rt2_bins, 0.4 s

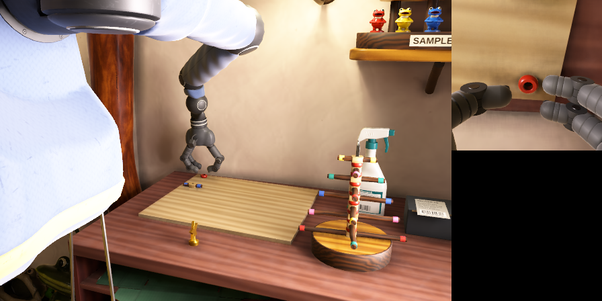R 966 124 40, 16 0 -99, -6 100 -1, 31, tips 0 -27 158, 15 26 160, -15 26 160. Base. Camera -331 -591 524, 87 42 -27, 43 -90 0

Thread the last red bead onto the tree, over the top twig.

0 132 130 115 130 129 130 204 128 128 128 128 128 128 128 128 128 128 128 128
